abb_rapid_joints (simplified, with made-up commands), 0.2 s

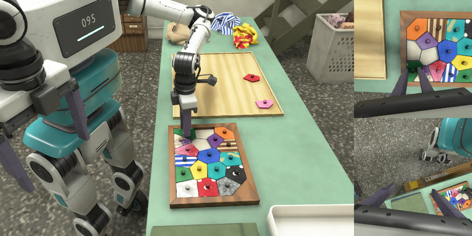R joints 114 75 -84 130 -65 108 -120, 300 -300 310, 0 0 -100, 0 100 0, 128. L joints 63 42 -86 121 66 -88 -63, 348 144 39, 0 0 -100, 63 -78 0, 32. Torso joints 400. Base. Camera 662 -503 687, -36 68 -64, 89 46 -2
T_ROB_R: MoveAbsJ [114.2,74.7,-83.6,130.0,-65.1,108.0,-120.3], v10, fine, tool0;
T_ROB_R: g_MoveTo 128.0;
T_ROB_L: MoveAbsJ [63.3,42.0,-86.0,120.7,65.7,-88.0,-62.6], v10, fine, tool0;
T_ROB_L: g_MoveTo 31.9;
Set_torso [400.2];
Set_base [0.0,0.0,0.0];

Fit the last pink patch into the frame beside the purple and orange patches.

T_ROB_L: MoveAbsJ [66.0,43.5,-83.6,121.5,70.1,-90.5,-63.5], v150, fine, tool0;
T_ROB_L: g_MoveTo 41.9;
Set_base [-0.1,0.0,0.0];
